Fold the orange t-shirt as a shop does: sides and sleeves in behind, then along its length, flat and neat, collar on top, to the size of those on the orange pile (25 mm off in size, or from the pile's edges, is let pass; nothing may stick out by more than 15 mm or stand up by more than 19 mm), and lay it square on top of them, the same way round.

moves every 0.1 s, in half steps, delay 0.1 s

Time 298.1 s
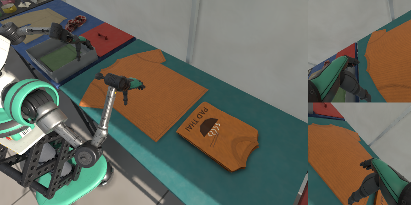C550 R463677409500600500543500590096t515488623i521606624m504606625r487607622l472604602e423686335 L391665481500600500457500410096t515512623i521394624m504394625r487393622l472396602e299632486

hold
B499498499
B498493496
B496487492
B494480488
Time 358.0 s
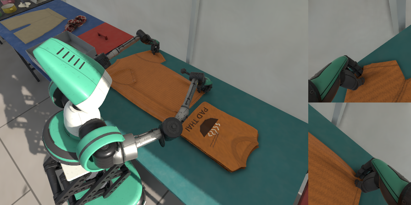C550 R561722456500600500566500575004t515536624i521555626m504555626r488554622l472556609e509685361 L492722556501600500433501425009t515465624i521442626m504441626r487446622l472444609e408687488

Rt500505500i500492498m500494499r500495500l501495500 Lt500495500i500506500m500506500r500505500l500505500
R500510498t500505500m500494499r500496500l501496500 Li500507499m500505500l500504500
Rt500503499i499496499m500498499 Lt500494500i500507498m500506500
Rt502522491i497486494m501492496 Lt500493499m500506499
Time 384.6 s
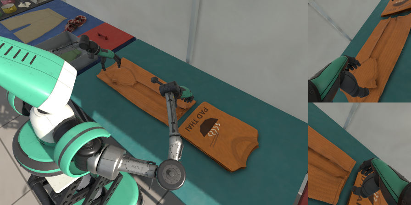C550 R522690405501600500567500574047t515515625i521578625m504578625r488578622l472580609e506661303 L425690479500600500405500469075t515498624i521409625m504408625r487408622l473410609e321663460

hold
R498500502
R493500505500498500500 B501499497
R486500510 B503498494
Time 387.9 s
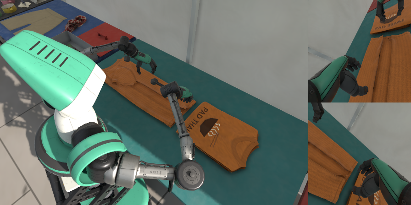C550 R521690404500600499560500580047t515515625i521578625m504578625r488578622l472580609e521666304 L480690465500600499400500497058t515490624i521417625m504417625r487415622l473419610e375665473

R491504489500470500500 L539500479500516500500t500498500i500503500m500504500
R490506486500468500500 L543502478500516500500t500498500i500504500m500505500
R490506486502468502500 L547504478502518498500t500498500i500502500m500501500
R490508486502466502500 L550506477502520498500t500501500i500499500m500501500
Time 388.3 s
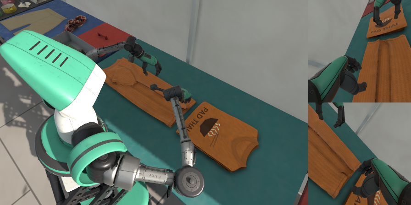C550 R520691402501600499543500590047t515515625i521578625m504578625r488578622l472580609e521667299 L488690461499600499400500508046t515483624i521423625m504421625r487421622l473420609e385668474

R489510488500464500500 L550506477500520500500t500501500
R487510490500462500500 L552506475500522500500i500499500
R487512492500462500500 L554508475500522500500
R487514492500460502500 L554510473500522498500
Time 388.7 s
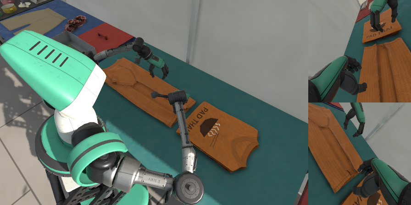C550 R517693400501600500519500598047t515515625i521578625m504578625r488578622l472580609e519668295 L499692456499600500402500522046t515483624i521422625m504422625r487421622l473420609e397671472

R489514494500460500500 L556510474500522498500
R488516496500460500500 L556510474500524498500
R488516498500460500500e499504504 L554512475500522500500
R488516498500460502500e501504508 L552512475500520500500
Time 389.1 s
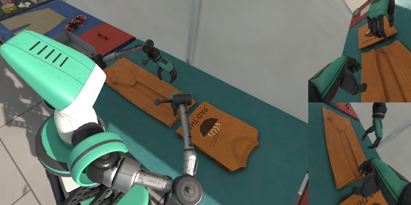C550 R515696399500600500491500600047t515515625i521578625m504578625r488578622l472580609e519670293 L510694451500600500407500538046t515484624i521422625m504422625r487421622l473420609e409673469

R488516500500460500500e502506512 L552514473500520500500
R486520502500460500500 L550520473500518498500
R485522504500462500500 L548522474500516498500
R485522504500464500500 L544524476502514498500e542496476
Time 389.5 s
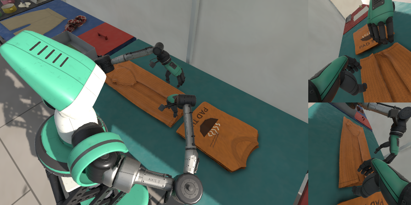C550 R513699399500600500464500593047t515515625i521578625m504578625r488578622l472580609e519671296 L521697445499600500414500551046t515484624i521422625m504422625r487421622l473420609e421673464

R483522504500466500500 L540526473502514500500
R485520504500468500500 L538526475500514500500
R485520504498472500500 L536526477500512500500
R487520504500474500500 L533524478500512498500
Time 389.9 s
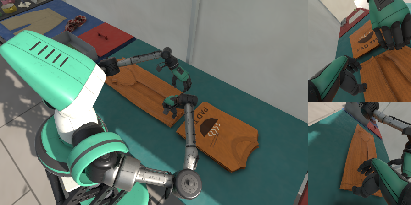C550 R510704399500600500442500582047t515515625i521578625m504578625r488578622l472580609e519674300 L529702440499600500419499559046t515484624i521422625m504422625r487421622l473420609e430672458

R487518504500476500500 L529524480500510498500
R490516503500478500500 L525522481500510498500
R490514503500480500500 L520518485500508500500
R494510503500488500500 L513510492
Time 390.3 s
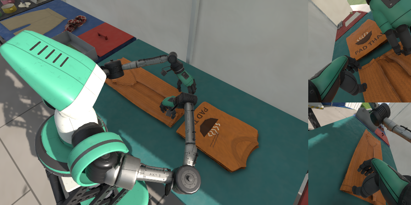C550 R507708400500600500429500570047t515515625i521578625m504578625r488578622l472580609e519676304 L535708436500600500424500565046t515484624i521422625m504422625r487421622l473420609e437673453

hold
hold
L498498500
hold
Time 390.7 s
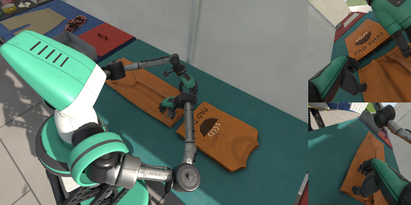C550 R507709401500600500425500567047t515515625i521578625m504578625r488578622l472580609e519677306 L537709435500600500425500567046t515484624i521422625m504422625r487421622l473420609e439672451

R500500498 L500502500
R500506498 L502506498
R503510496 L504510499
R503512496 L505510497500500498500
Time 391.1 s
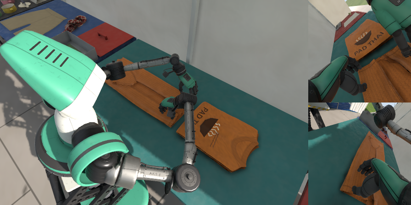C550 R507709401500600500425500567047t515515625i521578625m504578625r488578622l472580609e519677305 L537709435500600500425500567046t515484624i521422625m504422625r487421622l473420609e439673450

R502510498 L504510499
R500510498 L504510499
R500510498 L504510499
R500512498 L502512498
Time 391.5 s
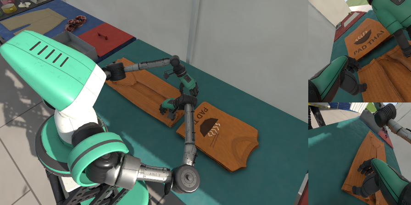C550 R507712400500600500425500567047t515515625i521578625m504578625r488578622l472580609e519678305 L538712434500600500425500566046t515484624i521422625m504422625r487421622l473420609e439674450

R500512498 L502512498
R500512500 L500512500
R500512500 L500510498
R500512500 L498510500
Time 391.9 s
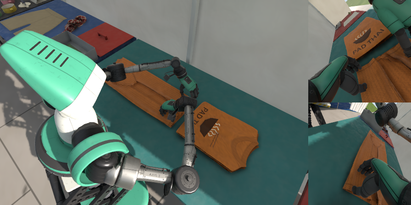C550 R507714400500600500425500567047t515515625i521578625m504578625r488578622l472580609e518679304 L539714434500600500425500567046t515484624i521422625m504422625r487421622l473420609e440674449

R500510500 L500512500
R500510500 L500512500
R500512500 L500512500
R500512498 L498512500
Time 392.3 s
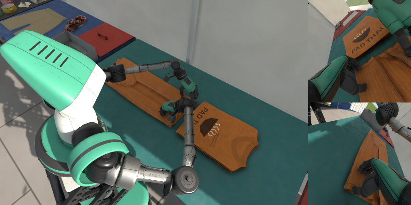C550 R507717400500600500425500567047t515515625i521578625m504578625r488578622l472580609e518679304 L539717434500600500425500567046t515484624i521422625m504422625r487421622l473420609e439675448

R498512500 L498512500
R498512500 L500510500
R500512500 L500510500
R500510500 L500512500
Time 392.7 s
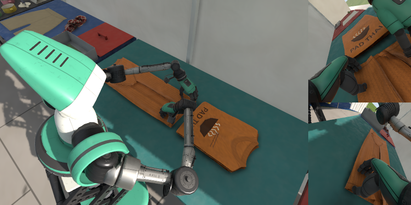C550 R507719400500600500425500567047t515515625i521578625m504578625r488578622l472580609e517680304 L539719434500600500425500567046t515484624i521422625m504422625r487421622l473420609e439677448

R500510500 L500512500
R498512500 L500512500
R500514498 L500512500
R500498500 L500498500
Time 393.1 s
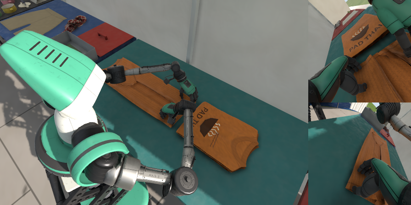C550 R507721400500600501426500567047t515515624i521577625m504577625r488578622l472580609e517681304 L539721434501600500425501566046t515484624i521423625m504422625r487421622l473420609e439677448

Rt500501500 Lm500500501
hold
Ri500500501
Rt500501500
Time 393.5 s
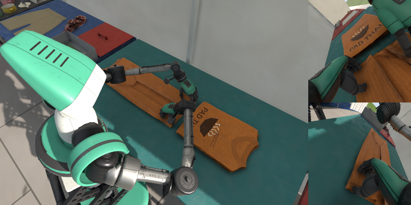C550 R507721400500600500425500567047t515516624i521577625m504577625r488578622l472580609e517681304 L539721434501600500425500567046t515484624i521423625m504423625r487421622l473420609e439677448

hold
hold
R500502500i500501500 L500502500
R500504500 L498504500
R500506500 L500506500
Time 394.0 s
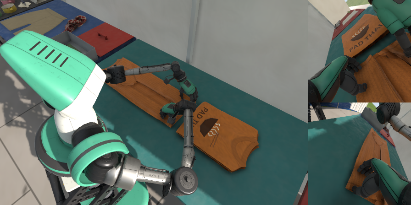C550 R507721400500600500425500567046t515516624i521577626m504577625r488578622l472580609e517681304 L539721434501600500425500567046t515484624i521423625m504423626r487421622l473420609e439677448

L500506502t499501500m501499499
R500506500498500500500m501501501 L500506502m501499500
Ri499501500 L500508500
Ri499501499
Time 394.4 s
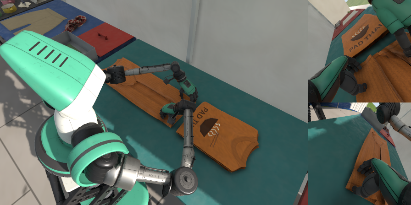C550 R507721400500600500426500567046t515516624i521578626m504578625r488578622l472580609e517681304 L539721434501600500425501566047t515484624i521423625m504422625r487421622l473420609e439677448

Rm500501500 Lt500501501i500499501
hold
Rt501501500i500501500
Lm500499500
R500506500 Lm499499500
Rt501502500m500500501r500499500l500499500 Lt500499500i500502500m499500500r500502500l500502500
R498506500t500505500i501496500m500495500r500495500l500495500 L497508504t500494500i500506500m500504501r500506500l500506500
R496506501 L495508505m500504500
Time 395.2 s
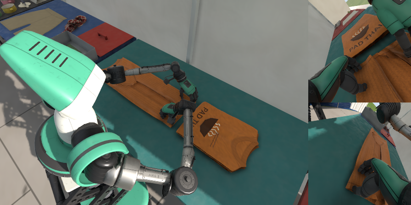C550 R507721400500600500426500567046t515516624i520578625m504577625r488578622l472580609e517681304 L539721434501600500425501566046t515484625i521424626m504423625r487422622l473421609e439677448

R495508503t500505500i500496501m500495500r500495500l500495500 L493508505t500494499i500506499m500505500r500506500l500506500
R495508505t500505500i500496501m500495500r500495500l500495500 L493510505t500493500i500507500m500505500r500506500l500505500
R495508505i500496500m500495500r500495500l500495500 L495510507t500494499m500505500r500506500l500505500
R495508505t500505500i500495500m500495500r500495500l500495500 L495508507i500505500m500505500r500506500l500505500
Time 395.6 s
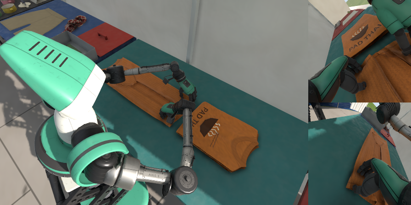C550 R506721401500600500425500567038t515519625i521572626m504572625r488571622l472573609e517681305 L538721435501600500425501566035t514478625i521429626m504428625r487430622l472428609e438678448

R495508505t500506500i500495500m500495500r500495500l500495500 L495510507t501494499i500508499m500505500r500506500l500505500
R495508505i500496500m500495500r500495500l500495500 L493510507m500505500r500506500l500505500
R495508505t500507499i500495500m500495500r500495500l501495500 L493508507m500505500r500506500l500505500
R495506505t501508499i500495500m500495500r500495500l501495500 L493508507t500496500i500506500m500505500r500506500l500505500
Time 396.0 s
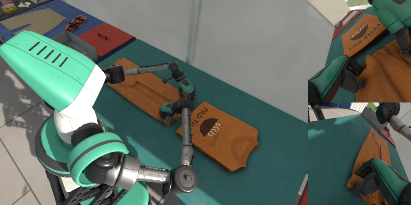C550 R505721402501600500426500567030t514522625i521567625m504566625r488565622l472567609e517682306 L537721435501600500425501567024t515473624i521435625m504434625r487437622l472435609e437678449

R495506505i500495500m500495500r500495500l500495500 L495510507m500505500r500506499l500505500
R495508503i500495500m500495500r500495500l500495500 L493510507t500497500i500505500m500505500r500506499l500505500
R495506503t500505500i500495500m500495500r500494500l500495500 L493510509t500496500i500503499m500505500r500506500l500505500
R495506505t500505500i500495500m500495500r500494500l500495500 L493510509t500496500i500502499m500505500r500505500l500505500
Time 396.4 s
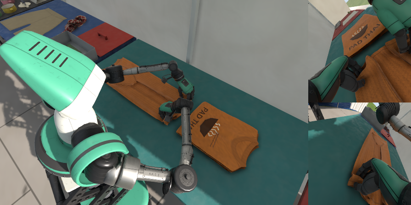C550 R504721402500600500426500567019t515527624i521561625m504561625r488559622l472560609e517682306 L536721436501600500425501567017t515470624i521438626m504439625r487445621l472441609e436679450

R495508505t500506500i500495500m500495500r500494500l500495500 L493510509t500496501m500505500r500505500l500505500
R495508505t500507500i500494500m500495500r500494500l500495500 L493510507t500496500m500506500r500506500l500505500
Rt500503500i500494500m500495500r500494499l500495500 Lt500495500m500501499l501505500
Ri500494500m500495500r500494499l500495500 L497510506t501493499l501505500
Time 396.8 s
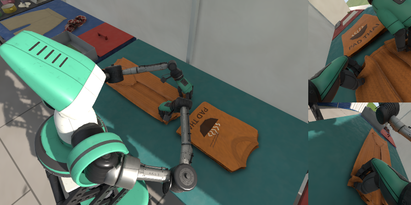C550 R503721403501600500425500567012t514528625i521555626m504555625r488552622l472554609e517682307 L535721437501600500425501567011t514467625i521439625m504443626r487451622l472447609e435679451

Rt501503499i500493499m500494500l500495500 L497510506
R502506500i500493498m500494500 Li500501500
R502506500t501510498i500496498m500499499 Lt501487496i500507498m500504499r500494499l500493500
Rt503527492i499488495m501495497 Lt504471487i499516494m501509496l500493500
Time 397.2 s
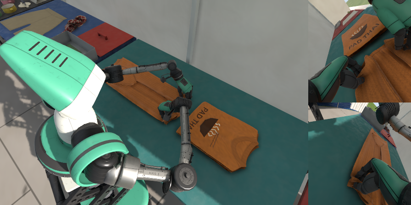C550 R503721404501600500425501567008t514527625i521550625m504549626r487548621l472549609e517682308 L535721437501600500425501567010t515464625i521437626m504442625r487452622l473451609e435679451

Rt505542482i498481491m501492494 Lt506459476i499524490m501513494
Rt507546475i497476487m501489493 Lt506461476
Ri496475487 Lt506463477i499521491
Rt507544475m501488493
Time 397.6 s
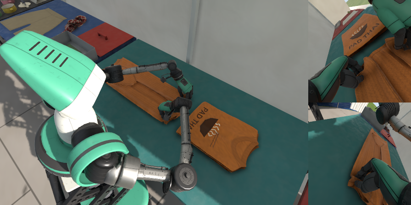C550 R503721404500600500425500567002t514533624i521550625m504550625r487549622l472549609e517682308 L535721438501600500425501566002t516458623i523441625m504442625r487446621l473444609e435679451

R502506500t507544475i497474486m501487493 Lt505463477m500514494r501501500l500501500
Rt507545475
Lr501502500
Rm502486493 Lt505462477l500501500
hold
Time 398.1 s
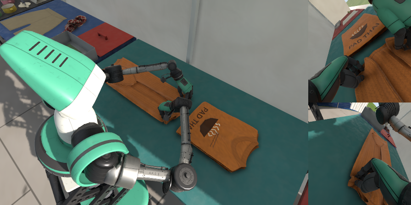C550 R503721404500600500425500567001t514533624i521550625m503550625r487549622l472549609e517682308 L535721438501600500425501566001t517458623i528443624m503442625r488446622l473445609e435679451

R497494504 L495498505
R491478509500500502500 L490482513499502504500
R482464514 L485466520r500502499
R477458517500500500500 L483458522498500500500
R475458517 L481458524498500498500
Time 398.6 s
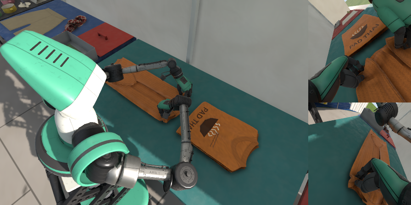C550 R501717405499600500425500567001t514534624i521550626m504550626r487549622l472549609e517681309 L533718440499600500426500567001t517458623i528443624m503442625r488446622l473446609e435678452

R475458519498500498500t507545475 L480460526496500497500
R477460519 L481460524496500497500
R475462521 L479462523496500497500
R475464521498500500500 L476462525498500498500
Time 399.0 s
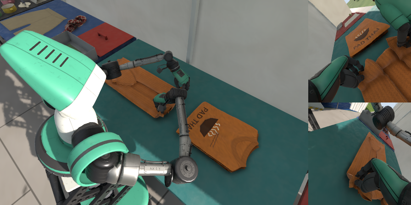C550 R496709409501600499425501567001t514534624i521550626m504551626r487549622l472549609e518679314 L529710445502600498426502567001t517458623i528443624m503442625r488446622l473446609e431676456

R473464522498500498500 L476462525498500498500
R472464524 L474464527496500497500
R470464524m502485492 L474464525497500495500
R470466524498500498500 L472466526497500495500
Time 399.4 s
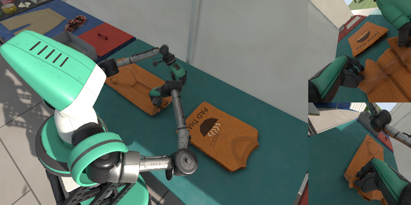C550 R491702413502600498425503567001t514534624i521550626m504551626r487549622l472549609e519676321 L525702450504600496426505567001t517458623i528443624m503442625r488446622l473446609e427674460

R470468526 L472466526
R470468528e499476538 L470468528496500497500
R468470528498500500500 L470468530496500497500e473488518
R475478521 L475478523
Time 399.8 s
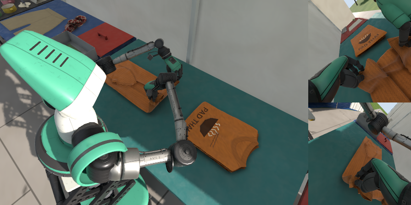C550 R485695418503600497425504567001t514534624i521550626m503550626r487549622l472549609e518672328 L519695455506600494426508567001t517458623i528443624m503442626r488446622l473446609e422673463

R486488510
hold
hold
hold
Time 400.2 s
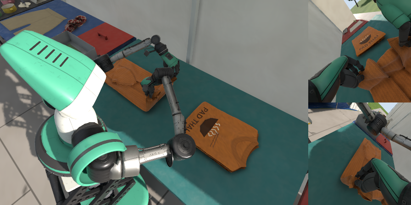C550 R482692421503600496425505566001t514534624i521550626m503550626r487549622l472549609e518670332 L516692458507600493426510567001t517458623i528443624m503442626r488446622l473446609e419672465

hold
L498498500
hold
hold
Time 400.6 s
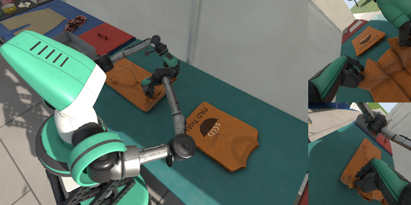C550 R482692421503600496425505566001t514534624i521550626m503550626r487549622l472549609e518670332 L516692458507600493426510567001t517458623i528443624m503442626r488446622l473446609e419672465

L500500500
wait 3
R484482512 L486482512498500498500
R470466524502500500500 L472466524497500495500
R461456531 L463456533497500495500
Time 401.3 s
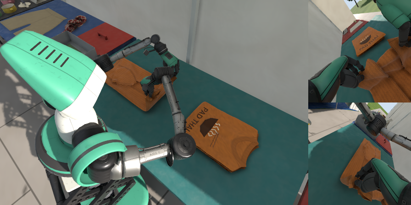C550 R480690422503600496425504566001t514534624i521550626m503550626r487549622l472549609e518670333 L515690460508599493426511566001t517458623i528443624m503442626r488446622l473446609e418672466

R462458529 L463458533497500495500
R464456529 L465456532497500495500
R466458530502500502500 L467456532496500497500
R464458529 L467456532496500497500
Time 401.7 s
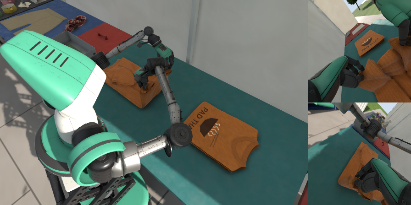C550 R473681428503600497425504566001t514534624i521550626m503550626r487549622l472549609e515665341 L508682466511599490426515566001t517458623i528443624m503442626r488446622l473446609e413670469

R464458529 L465458532496500497500
R464456529502502500500 L463458531497500495500
R464456529 L465456532497500495500
R464458527502500500500 L465456533497500495500m502515493
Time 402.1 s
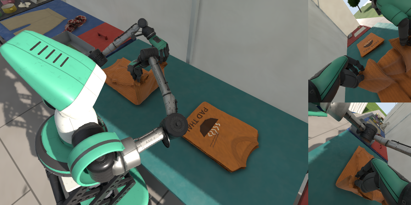C550 R466673435502600498426503567001t514534624i521550626m503550626r487549622l472549609e511660349 L501673473514598488427518566001t517458623i528443624m503442626r488446622l473446609e409667470

R464458527 L467458532
R464458527502500502500 L465458532496500497500
R464458529e478454525 L465456532496500497500
R464456529504500501500e482438516 L465458532497500495500
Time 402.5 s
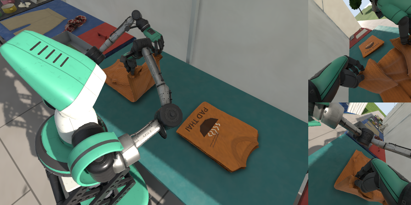C550 R458665440501600498426502567001t514534624i521550626m503550626r487549622l472549609e506654357 L494665479516598485427522565001t518458623i529443625m504442626r488446622l473446609e407664472

R464456529e478428515 L467456532497500495500
R464456527e471430516 L465458532497500495500
R466460526502500502500e472438512 L468460530
R477472517e481460507 L479474519498498498500
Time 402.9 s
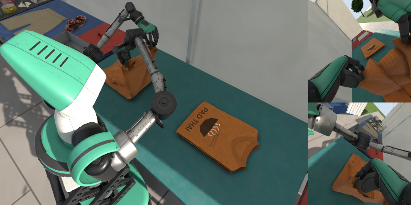C550 R451656446501600499425501567001t514534624i521550626m503550626r487549622l472549609e502641361 L487656486519597483428526565001t518458623i529443625m504442626r488446622l473446609e405660473

hold
L500500500500500500500
L502500498
hold
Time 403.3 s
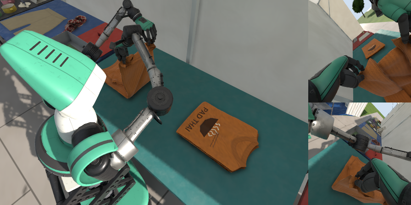C550 R449654448500600500425500567001t514534624i521550626m503550626r487549622l472549609e499635362 L485654488520596483428526564001t518458623i529443625m504442626r488446622l473446609e404658473

hold
hold
hold
hold
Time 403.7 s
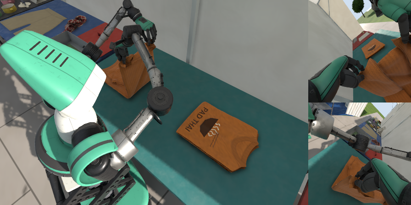C550 R449654448500600500425500567001t514534624i521550626m503550626r487549622l472549609e499636362 L486654488520597483428526564001t518458623i529443625m504442626r488446622l473446609e404658473

hold
hold
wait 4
R502498498 L502498498 B500501500
R505498497 L505498495 B499502501
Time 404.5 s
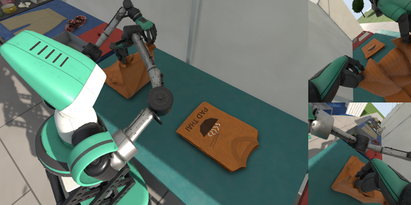C550 R449654448500600500425500567001t514534624i521550626m503550626r487549622l472549609e499636362 L486654488520597483428526564001t518458623i529443625m504442626r488446622l473446609e404658473

R507498493 L507498493 B499504501
R507500491500502500500 L509500491 B499505502
R510500489 L512500489500502500500 B499506502
R514500490 L516500488 B498507503
